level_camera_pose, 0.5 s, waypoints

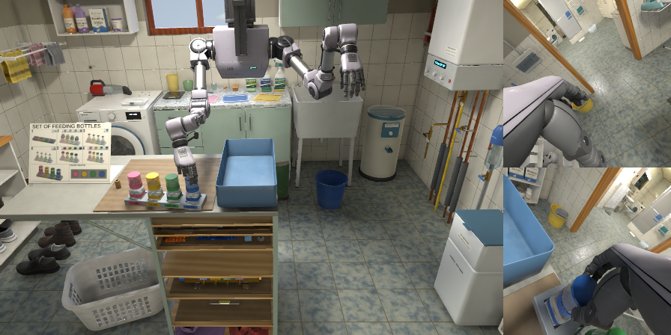R -275 713 1269, 0 100 0, 41 0 -91, 46, tips 15 16 124, 23 76 126, 5 77 125, -12 43 56, -28 40 51. L 359 379 1358, 0 100 0, 1 0 100, 96, tips 15 12 123, 26 -105 124, 5 -106 125, -16 -106 122, -40 -102 103. Base. Camera 851, -1 47 88, 100 3 0
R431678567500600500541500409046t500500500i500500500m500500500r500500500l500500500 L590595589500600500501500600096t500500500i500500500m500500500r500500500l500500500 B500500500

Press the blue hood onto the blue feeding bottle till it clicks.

R431681567500600500542500409032t501519496i499490498m500491498
